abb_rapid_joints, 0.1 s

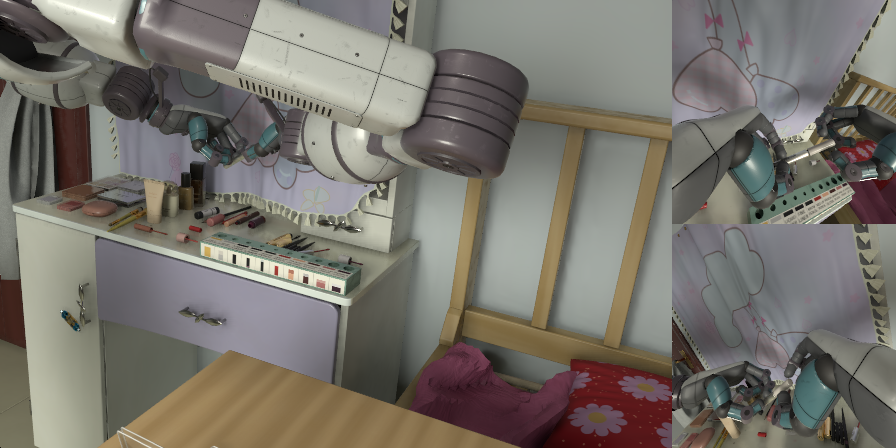R joints 84 65 -88 122 -8 -15 137, 639 -80 233, 11 83 -54, 98 1 22, 13, tips 24 34 133, 26 82 135, 9 54 93. L joints 89 52 -92 118 29 -28 109, 642 -18 191, -6 -76 -64, -100 7 0, 0, tips 25 -44 134, 28 -69 136, 9 -56 78. Torso joints 485. Base. Camera -440 -879 551, 82 46 -33, 51 -86 8
T_ROB_R: MoveAbsJ [83.5,65.0,-88.3,122.3,-8.1,-15.1,136.8], vmax, fine, tool0;
T_ROB_R: g_MoveTo 13.4;
T_ROB_R: Set_thumb [24.2,34.1,133.5];
T_ROB_R: Set_index [26.2,81.7,135.3];
T_ROB_R: Set_middle [8.6,54.1,92.6];
T_ROB_L: MoveAbsJ [89.3,51.6,-92.2,118.5,28.7,-27.5,109.3], vmax, fine, tool0;
T_ROB_L: g_MoveTo 0.0;
T_ROB_L: Set_thumb [24.8,-43.6,133.8];
T_ROB_L: Set_index [28.0,-69.5,135.7];
T_ROB_L: Set_middle [8.8,-56.0,78.0];
Set_torso [485.2];
Set_base [0.0,0.0,0.0];

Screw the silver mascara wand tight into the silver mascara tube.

T_ROB_R: g_MoveTo 10.1;
T_ROB_R: Set_thumb [24.2,38.1,133.5];
T_ROB_R: Set_index [26.2,77.7,135.3];
T_ROB_R: Set_middle [8.6,54.1,92.8];
T_ROB_L: Set_thumb [25.6,-53.1,129.3];
T_ROB_L: Set_index [29.7,-58.1,128.6];
T_ROB_L: Set_middle [8.7,-56.0,77.9];
Set_base [0.1,0.1,0.0];
